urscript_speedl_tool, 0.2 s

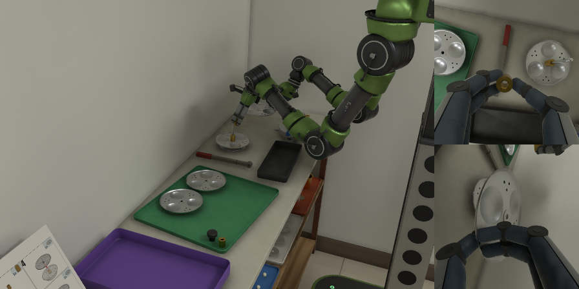R 230 794 1981, -82 42 -40, -38 -91 -18, 0, tips 0 -28 147, 12 -23 114, -12 -22 115. L 96 773 1764, -36 93 11, 30 1 95, 11, tips 0 14 145, 12 -14 147, -12 -15 146. Base. Camera 964, 1 45 89, 100 -2 0

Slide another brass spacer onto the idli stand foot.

speedl(in_tool([0.000, 0.000, 0.000, 0.00, 0.00, 0.00]), a=5) # right
rq_move(255) # right
set_thumb([0.000, 0.000, 0.000]) # right
set_index([0.000, 0.000, 0.000]) # right
set_middle([0.000, 0.000, 0.000]) # right
speedl(in_tool([0.060, 0.234, -0.043, -0.09, 0.00, 0.20]), a=5) # left
rq_move(255) # left
set_thumb([0.000, 0.000, 0.000]) # left
set_index([0.000, 0.000, 0.000]) # left
set_middle([0.000, 0.000, 0.000]) # left
set_base([0.000, 0.000, 0.00])
